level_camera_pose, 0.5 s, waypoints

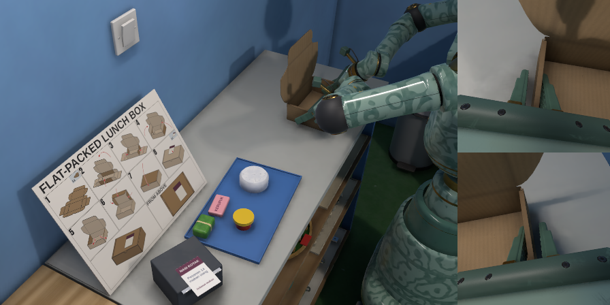R 339 948 1475, -58 70 42, 52 -8 85, 20. L 229 946 1298, -64 69 33, 53 9 84, 19. Base. Camera 971, 0 64 77, 100 0 0
R585737619442570542552492585020 L557736575436569533553509584019 B500500500

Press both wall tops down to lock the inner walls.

R585739619441568543552491585019 L557739574435569533553509585019
